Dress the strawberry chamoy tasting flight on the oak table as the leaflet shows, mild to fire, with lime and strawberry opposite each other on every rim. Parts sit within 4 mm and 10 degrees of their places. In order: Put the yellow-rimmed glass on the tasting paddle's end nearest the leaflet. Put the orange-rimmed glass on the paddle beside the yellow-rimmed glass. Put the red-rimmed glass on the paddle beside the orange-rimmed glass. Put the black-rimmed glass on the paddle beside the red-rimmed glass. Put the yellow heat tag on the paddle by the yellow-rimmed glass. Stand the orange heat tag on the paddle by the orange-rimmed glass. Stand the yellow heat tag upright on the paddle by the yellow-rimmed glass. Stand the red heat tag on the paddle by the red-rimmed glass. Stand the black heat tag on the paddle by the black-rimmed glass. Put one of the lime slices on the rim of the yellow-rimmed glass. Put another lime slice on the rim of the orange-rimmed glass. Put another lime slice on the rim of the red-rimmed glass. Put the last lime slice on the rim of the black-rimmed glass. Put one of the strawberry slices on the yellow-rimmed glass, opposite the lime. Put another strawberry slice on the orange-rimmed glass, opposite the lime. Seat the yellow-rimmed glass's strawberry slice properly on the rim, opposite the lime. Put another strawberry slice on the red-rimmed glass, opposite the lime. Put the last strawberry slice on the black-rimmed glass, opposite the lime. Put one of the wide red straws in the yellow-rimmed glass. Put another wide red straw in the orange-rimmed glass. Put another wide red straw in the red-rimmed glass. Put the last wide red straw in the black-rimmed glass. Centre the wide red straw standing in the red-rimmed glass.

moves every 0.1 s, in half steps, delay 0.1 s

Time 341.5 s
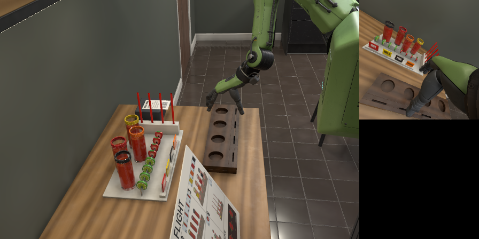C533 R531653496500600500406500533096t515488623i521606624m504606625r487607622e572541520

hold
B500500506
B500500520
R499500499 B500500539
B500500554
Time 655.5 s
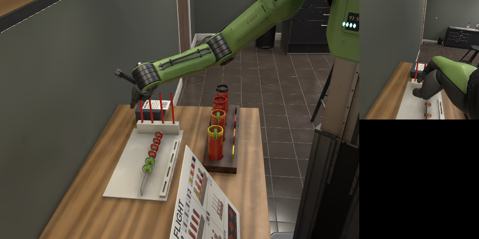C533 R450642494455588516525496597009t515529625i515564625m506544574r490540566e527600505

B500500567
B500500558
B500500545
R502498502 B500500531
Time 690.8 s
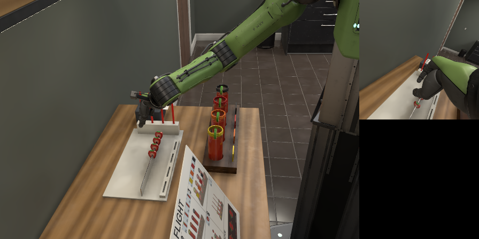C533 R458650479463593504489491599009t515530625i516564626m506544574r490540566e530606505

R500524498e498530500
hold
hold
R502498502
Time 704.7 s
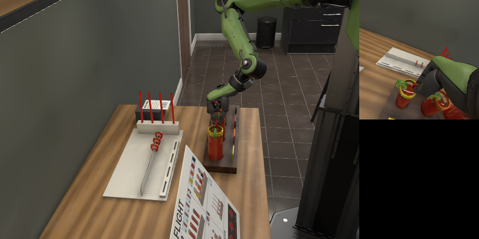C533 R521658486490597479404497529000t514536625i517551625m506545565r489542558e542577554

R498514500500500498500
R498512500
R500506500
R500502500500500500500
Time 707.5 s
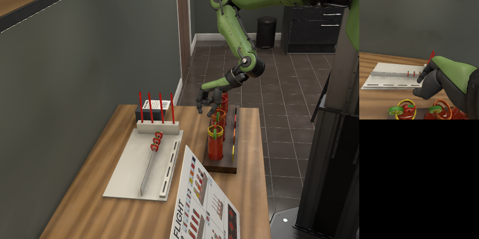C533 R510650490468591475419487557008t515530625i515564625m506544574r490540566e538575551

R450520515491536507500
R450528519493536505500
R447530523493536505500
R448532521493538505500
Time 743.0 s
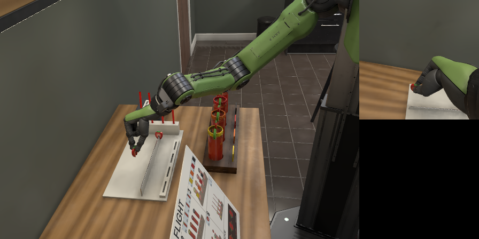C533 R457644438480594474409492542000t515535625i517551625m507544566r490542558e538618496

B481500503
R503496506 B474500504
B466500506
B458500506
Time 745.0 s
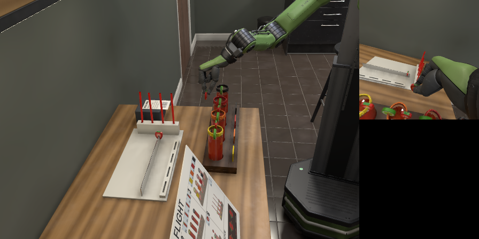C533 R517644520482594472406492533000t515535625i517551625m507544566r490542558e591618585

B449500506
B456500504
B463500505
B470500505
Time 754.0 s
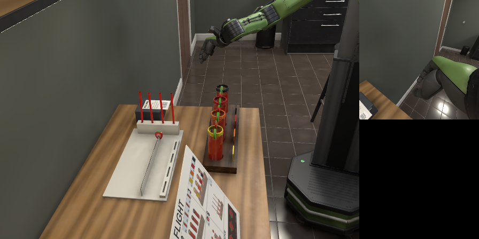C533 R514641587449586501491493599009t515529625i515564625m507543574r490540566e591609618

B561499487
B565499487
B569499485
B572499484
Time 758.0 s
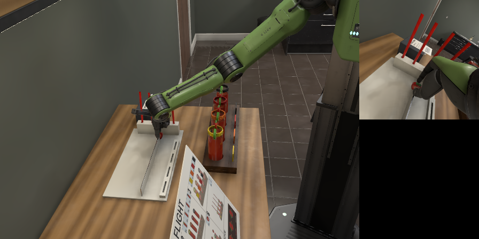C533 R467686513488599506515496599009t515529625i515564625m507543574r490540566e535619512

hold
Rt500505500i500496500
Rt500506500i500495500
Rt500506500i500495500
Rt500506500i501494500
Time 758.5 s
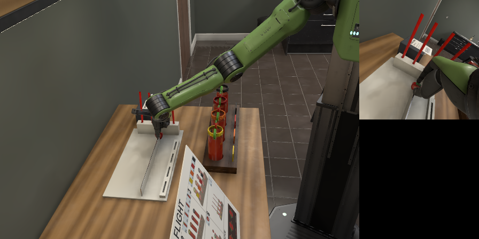C533 R467686513488599506515496599003t515534625i515560626m507543574r490540566e535619512

Rt500506500i501495500
Rt500506500i501494500
R502496500t500502499i500498499
R502480500502502500500t501506497i501493497m500500499r500500499
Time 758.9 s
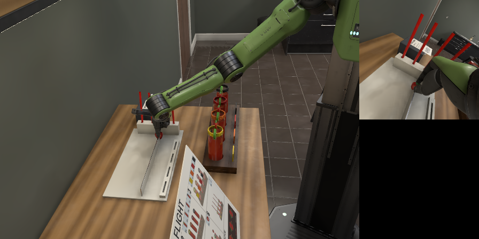C533 R467685513488599506515496599000t515538625i516557626m507543574r490540566e535619512

R500462498504500500500t501507497i501493497m500500497r500500497
R492452490502492498500t501508498i501492498
R488454482500482498500i501493498m500500497r500500497
R480460472496472498500m500500497r500500497
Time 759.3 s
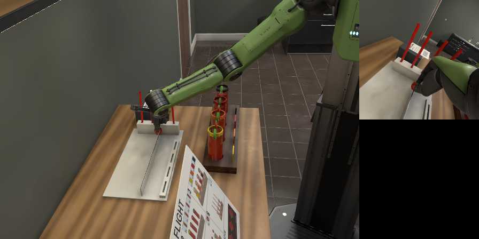C533 R467679513489599508514494599000t515538624i516555625m507544572r490540563e535619514

R478466468496466498500m500500497
R476466466496462498500m500500497r500500497
R478466464496462498500
R478464462496462498500m500500497r500501498
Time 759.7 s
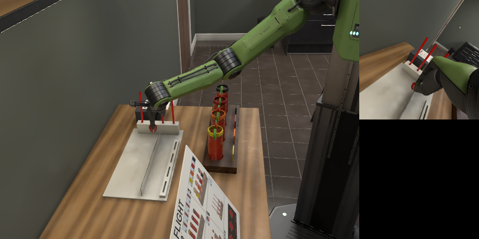C533 R463672506489599503491496600000t515538625i516555626m507544568r490540560e535618516

R478464460498462498500
R478464460498462500500
R480464460498462500500
R480464460500462502500
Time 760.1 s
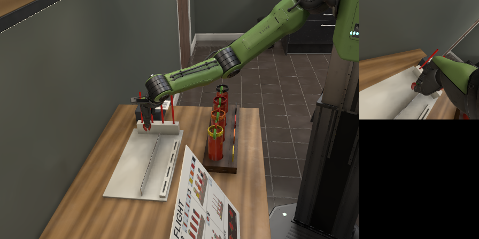C533 R458663497490599498461498592000t515538625i516555626m507544566r490541558e534617517

R482464460500462502500
R482464458502462502500
R484464456502462502500
R484464456502462504500
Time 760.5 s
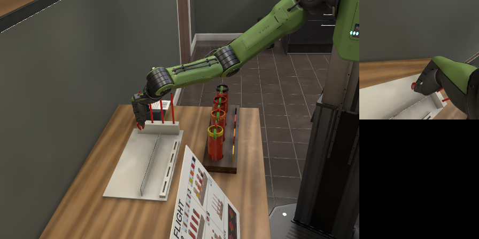C533 R454657490490599496441497580000t515538625i516555626m507544566r490541558e534616517

R486464456504462504500
R488464456504464504500
R490468458504468504500
R490474466504474504500
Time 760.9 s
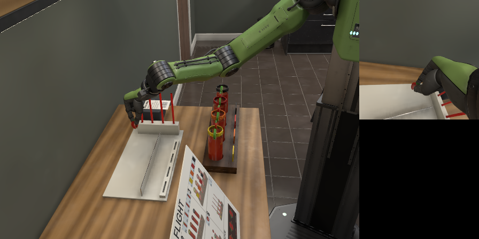C533 R451649481489599496421493562000t515538625i516555626m507544566r490541558e533616516

R492480474502480504500
R496488484502488504500
hold
R500498500500500500500
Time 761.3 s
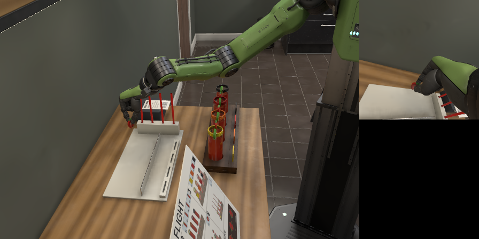C533 R450645476487599496413490549000t515538625i516555626m507544566r490541558e532615515

hold
R500500500
B496500501
B490500503
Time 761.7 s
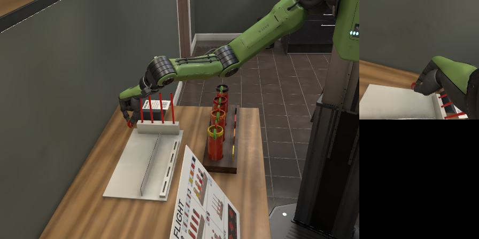C533 R450645476487599496413490549000t515538625i516555626m507544566r490541558e532615515

B482500505
B475500506
B467500508
B460500510
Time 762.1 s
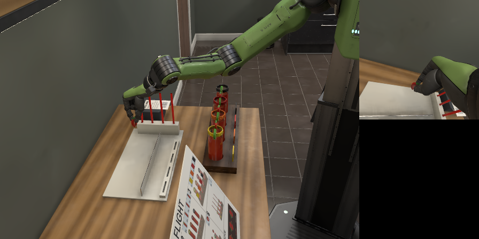C533 R453645479487599496413490548000t515538625i516555626m507544566r490541558e536615519

B454499512
B448499513
B443499513
B438499513
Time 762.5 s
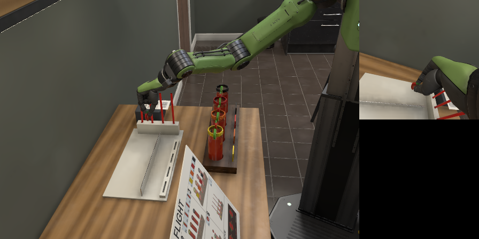C533 R465645487487599496411490545000t515538625i516555626m507544566r490541558e546615530

B434499516
B430499517
B427499517
B425499518
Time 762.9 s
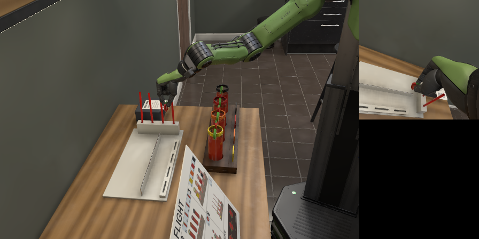C533 R483645504487599495409490541000t515538625i516555626m507544566r490541558e564615553

B424499518
B423499518
B424499518
B425499518
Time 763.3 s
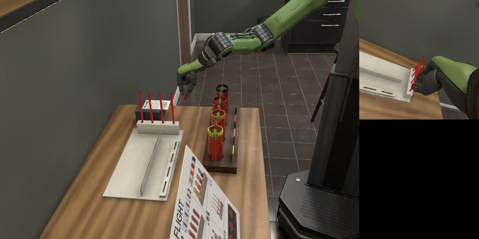C533 R499645520487599494407490537000t515538625i516555626m507544566r490541558e575615570

B427499518
B430499517
B434499517
B437499515
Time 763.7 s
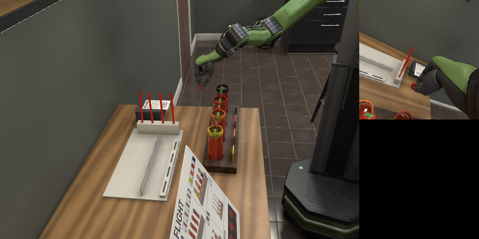C533 R515645537487599494406490532000t515538625i516555626m507544566r490541558e589615591

B442499514
B447499512
B453499511
B459499509
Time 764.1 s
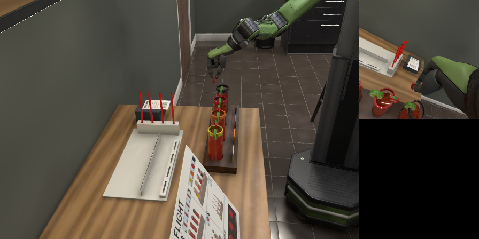C533 R527645552488599493404490528000t515538625i516555626m507544566r490541558e599615608

B467499507
B474500505
B481500503
B489500502
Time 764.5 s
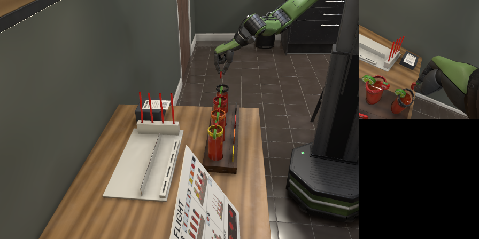C533 R535645561488599493404490525000t515538625i516555626m507544566r490541558e605615619

hold
hold
R501516498
R501528502
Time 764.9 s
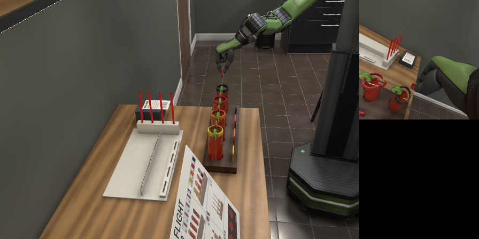C533 R536645563488599493404490525000t515538625i516555626m507544566r490541558e606615622

R502536509499502498500
R502536509
R501534504
R502528501498500499500
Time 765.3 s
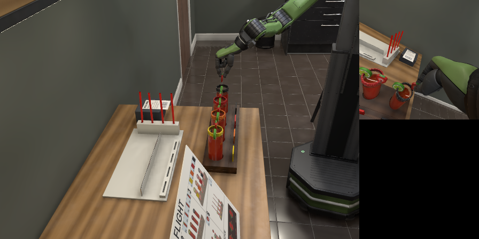C533 R536652564489599492404492526000t515538625i516555626m507544566r490541558e607617623

hold
R502504501
hold
R499504502
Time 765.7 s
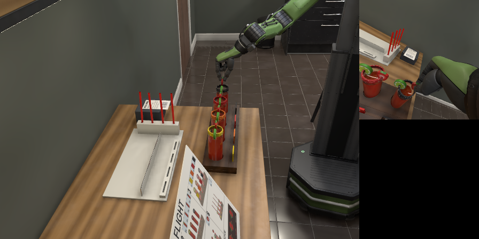C533 R536654564489599491404492526000t515539625i516555626m507544566r490541558e608618623

hold
R500502506
R502502509502502501500
R502502507
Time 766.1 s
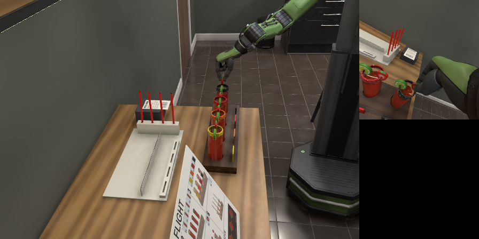C533 R536655564489599492404492526000t515539625i516555626m507544566r490541558e608618623

hold
hold
R500506500
R500508500500498500500
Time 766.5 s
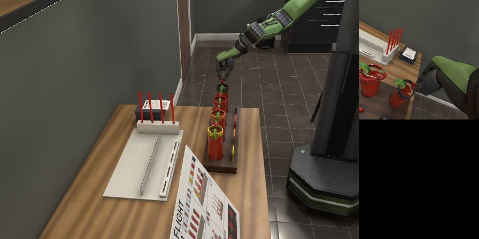C533 R536655565489599492404491527000t515539625i516555625m507544566r490541558e608618624

R500514500
R500516500
R500516500
R500512500500500500500
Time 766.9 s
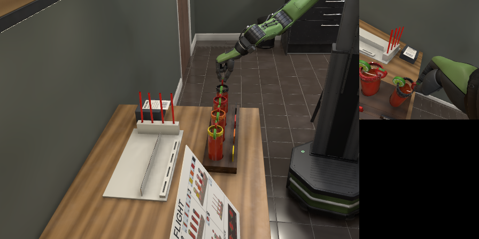C533 R536657565489599492404492526000t515538625i516555625m507544566r490541558e608619624

R500512500
R500510500500500500500
R501506498
R500504500500500500500
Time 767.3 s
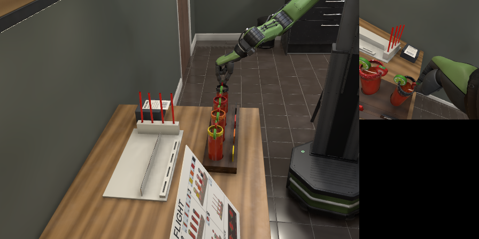C533 R536659565490599491404492525000t515539625i516555625m507544566r490541558e609619624

R500504500
hold
R498500499
hold
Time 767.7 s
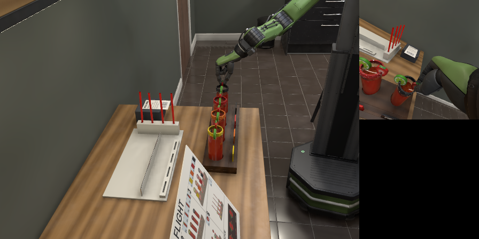C533 R536659565490599491404492525000t515539625i516555626m507544566r490541558e609619624

hold
hold
hold
Rt501505498i501496499r500501500
Rt500501500i500499500r500501500
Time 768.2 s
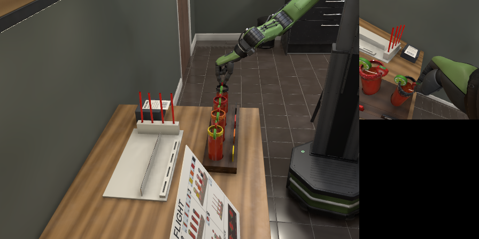C533 R536659565490599491404492525000t515539625i516555626m507544566r490541558e609619624

Rt500499500i500501500r500499500
Rt500497500i500502499r500499500
Rt500496500i500503500
Rt500493500i499505500m500500501r500500501
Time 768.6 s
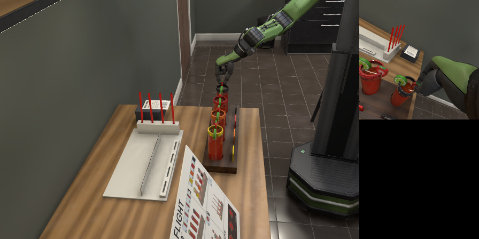C533 R536659565490599491404492525000t515537625i516557625m507544566r490541558e609619624

Rt500491500i499507500m500499503r500500504
Rt500491500i499505500m500498504r500499506
Rt500493500m500498504
Rt500495500m500500502r500500504
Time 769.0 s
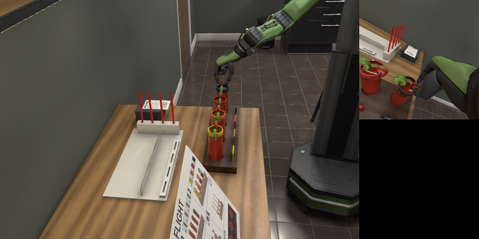C533 R536659565490599491404492525009t515529624i515564626m507542569r490540563e609619624

Rm500500502
Rt499500500m499500502
R502500501t500503500
Rt500504500m500501502
hold
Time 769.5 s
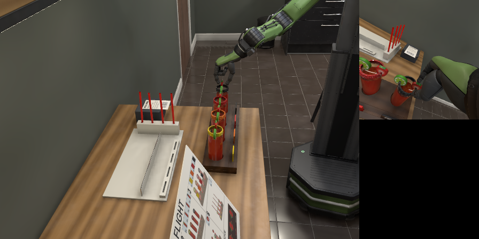C533 R536659565490599491404492525011t515527624i515564626m506542572r490541566e609619624

R500494500
R500482500502500501500m500501501
R498468499504500499500m499501501
R487458494505502497500
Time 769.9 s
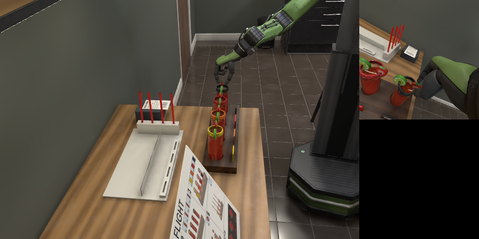C533 R536657565490599492404492525009t515530624i515564626m507543573r490541566e608618623

R472456490503504495500
R457468489502504492500
R451480489501504490500
R456488493499504489500
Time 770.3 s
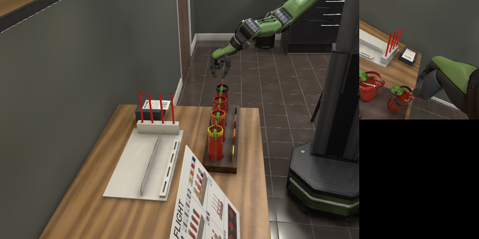C533 R531650564493600495404495527009t515530624i515564626m506543574r490541566e605614617

R468490498498504493500
R485496500499502498500
hold
hold
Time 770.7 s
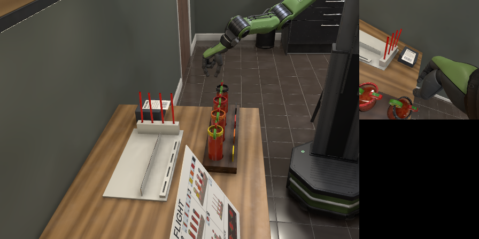C533 R524649562499600494405500530009t515530624i515564626m506543574r490541566e603607610

R500498500
hold
Rt500494501i500508501m500500506
Rt500480502i501520502m499505525
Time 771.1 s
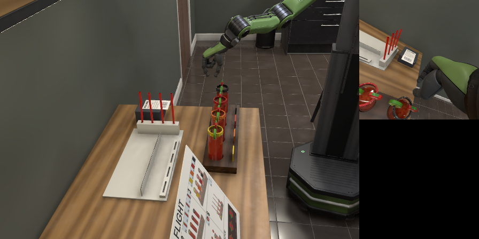C533 R524648562498600494404500530009t515530624i515564626m506543574r490541566e603607610

Rt500468501i503532500m499530545
Rt500468499i506532498m500552543
Rt500476496i503522496m501552525
Ri502510498m501532508
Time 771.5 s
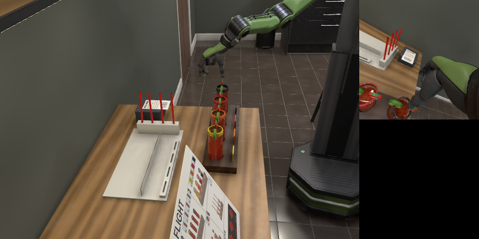C533 R524648563498600494404500530078t515496625i520600626m505580623r490541566e603607610

Ri504504499m501518500
hold
Ri503500500
Rt500512502i501489502m500492500
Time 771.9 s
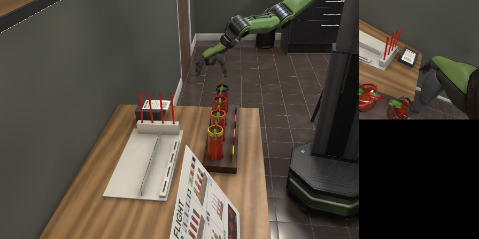C533 R524648563498600494404500530096t515488623i524606624m506606625r490541566e603607610

R500498500t500518502i500488501m500488500
Ri500486500m500488500
Rt500511500i500490500m500488500
Rt500511500i500488500m500488500
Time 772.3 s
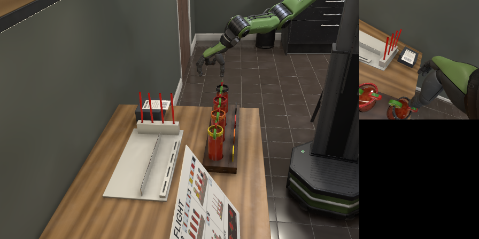C533 R524648563498600494404500530073t515505625i524591625m506594625r490541566e603607610

Rt500513500i500487500m500488500
Rt500512500i500489500m500488500
Rt500509500i500488500m500488500
Rt500509500i500488500m500488500
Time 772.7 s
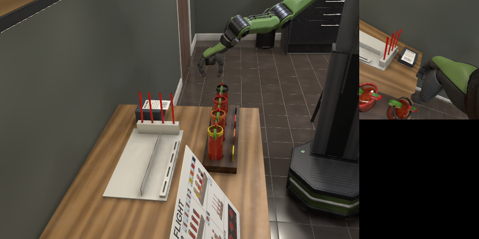C533 R524648563498600494404500530044t515519625i524577625m506579625r490541566e603607610

Rt500509500i500492500m500488500
R501498498t500504499i500498499m500497499
Ri500497500m500498500
Rt500502499m500498499
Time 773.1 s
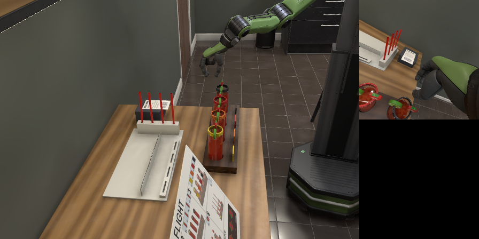C533 R524648562498600494404500530026t515527624i524568625m506568625r490541566e603607610

Rt501508498i499495499m500495499r500500498
Rt500501500i500499500m500498500r500499500
R500496500t500501500i500498500
R500484500t499497502i500501501r500500501e500484500
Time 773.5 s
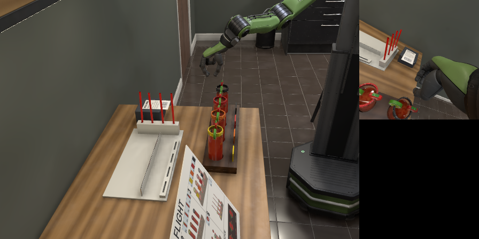C533 R524648562498600494404500530019t515530623i524564625m506565625r490540565e603607610

R500468500t500501500i500499500m500499500e500466500
R502456501t500500501i500501500m500500501e500454500
R502458501m500500501e500456500
R502466501t500499500m500501500e500466500
